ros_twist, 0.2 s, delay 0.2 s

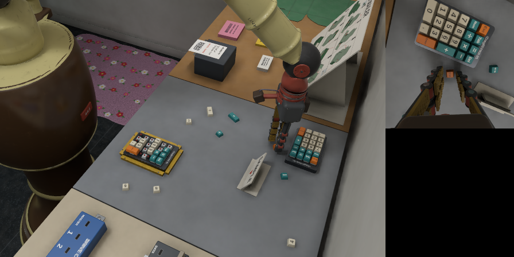R 769 54 31, 0 0 -100, 25 -97 0, 27. Base. Camera 708 -622 779, -18 65 -74, 96 27 0

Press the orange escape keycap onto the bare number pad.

twist: {linear: {x: -0.001, y: -0.002, z: -0.007}, angular: {x: 0.00, y: 0.00, z: 0.00}}
gripper: {position: 0.027}
cmd_vel: {linear: {x: 0.000, y: 0.000}, angular: {z: 0.00}}
